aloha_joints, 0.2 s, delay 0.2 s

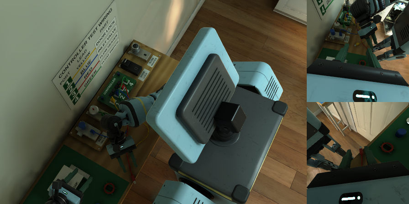R joints 59 -9 -60 74 -90 92 -72, 281 182 94, -65 45 -61, 57 82 -1, 39. L joints 33 50 4 102 -67 101 -57, 394 319 226, 1 -85 -53, -100 -1 0, 53. Torso joints 506. Base. Camera 73 361 1421, 19 -34 -92, -87 -50 1
[0.574, 0.870, 0.075, 1.783, -1.176, 1.754, -1.001, 0.49, 1.029, -0.153, -1.056, 1.296, -1.567, 1.613, -1.256, 0.35, 0.506, 0.000, 0.000, 0.000]

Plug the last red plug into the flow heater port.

[0.575, 0.869, 0.074, 1.782, -1.176, 1.755, -1.001, 0.49, 0.949, -0.162, -1.117, 1.250, -1.631, 1.509, -1.302, 0.27, 0.505, 0.000, 0.000, 0.000]
